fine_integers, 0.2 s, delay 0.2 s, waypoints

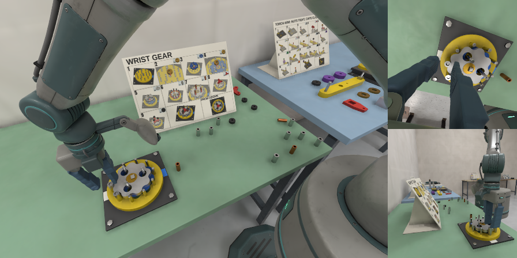R 526 389 79, 0 -1 -100, -26 -97 1, 30. Camera 175 368 499, 57 -45 -69, -65 -76 -4
52567,38873,7921,31019,-4093,-35,2981

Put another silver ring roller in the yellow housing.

52630,35393,9850,30767,-5570,-61,2979
